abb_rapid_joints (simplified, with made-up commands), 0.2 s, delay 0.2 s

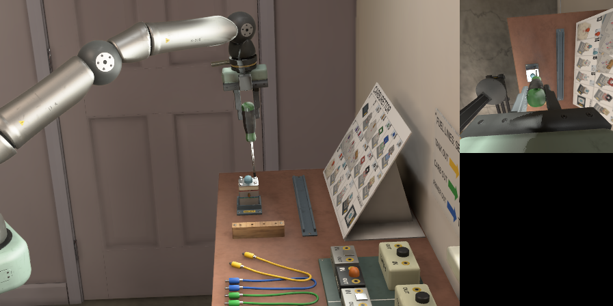R joints -1 57 -16 35 14 85 117, 751 -41 251, 6 0 -100, 82 -57 5, 32. Torso joints 579. Base. Camera -308 -1557 845, 51 78 -35, 82 -56 -5
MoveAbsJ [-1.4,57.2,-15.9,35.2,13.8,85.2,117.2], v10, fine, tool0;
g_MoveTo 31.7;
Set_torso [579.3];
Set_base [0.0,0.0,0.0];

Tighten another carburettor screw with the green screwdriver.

MoveAbsJ [-0.4,57.5,-12.9,33.2,11.2,86.9,97.1], v60, fine, tool0;
g_MoveTo 26.0;
Set_base [0.1,0.0,0.0];
